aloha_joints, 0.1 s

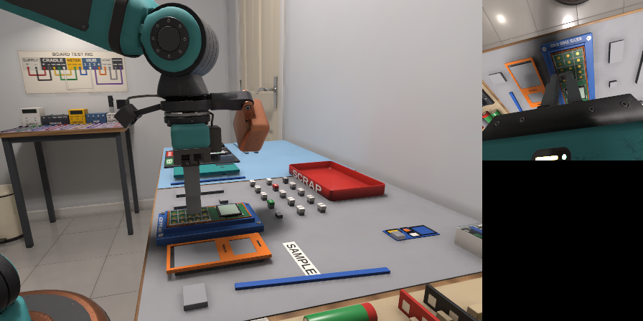R joints 16 -9 120 0 68 -22, 522 -133 50, 0 0 -100, -11 99 0, 14. Camera 547 -539 211, 12 96 -24, 99 -13 -2
[0.281, -0.158, 2.101, 0.001, 1.195, -0.390, 0.13]

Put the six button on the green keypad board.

[0.284, -0.164, 2.108, -0.002, 1.198, -0.392, 0.11]
